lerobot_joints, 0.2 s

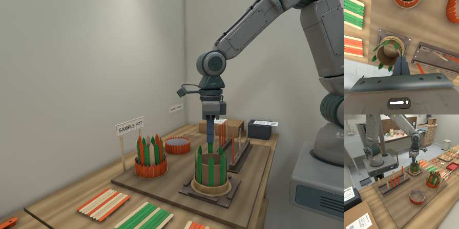R joints -24 16 19 116 -7 48 18, 386 273 156, 1 0 -100, 48 -88 1, 1. Torso joints 480. Camera 110 801 363, 61 -76 -21, -78 -62 -4
{"j1.pos": -23.8, "j2.pos": 16.4, "j3.pos": 18.9, "j4.pos": 116.4, "j5.pos": -7.5, "j6.pos": 48.2, "j7.pos": 18.0, "grip.pos": 1, "t1.pos": 479.9}

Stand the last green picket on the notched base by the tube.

{"j1.pos": -24.1, "j2.pos": 17.3, "j3.pos": 18.7, "j4.pos": 116.8, "j5.pos": -7.9, "j6.pos": 47.0, "j7.pos": 18.6, "grip.pos": 0, "t1.pos": 479.9}
